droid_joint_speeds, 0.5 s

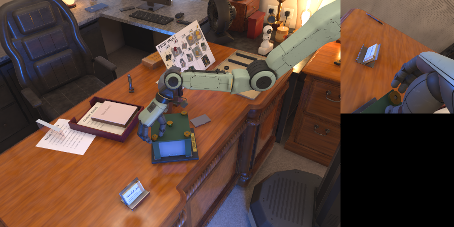R joints -24 39 60 19 -66 -33, 707 370 152, 0 0 -100, 58 81 0, 38, tips 20 28 148, 31 85 149, 9 85 150, -13 48 79. Torso joints 727. Base. Camera 243 1076 983, 36 -67 -65, -91 -41 -8

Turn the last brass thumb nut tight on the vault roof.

[0.00, 0.00, 0.00, 0.00, -0.01, 0.00, 0.74, 0.000, 0.008, 0.000, -0.002, -0.006, 0.000, 0.000, -0.010, 0.000, 0.000, 0.000, 0.000, 0.000, 0.000, 0.000, 0.000]
